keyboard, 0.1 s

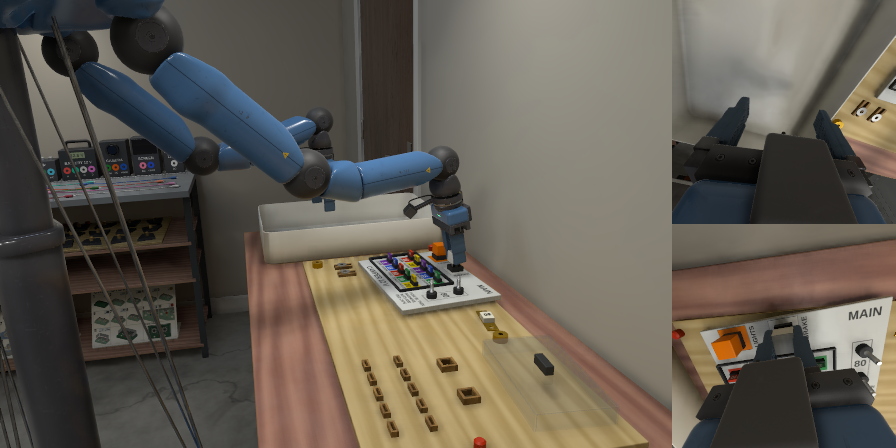R 260 434 1181, 17 98 4, 25 0 -97, 27. L -51 363 1454, 0 100 0, 36 0 -93, 94. Base. Camera 497, -1 28 96, 100 4 0

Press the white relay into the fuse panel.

R> f3 x27
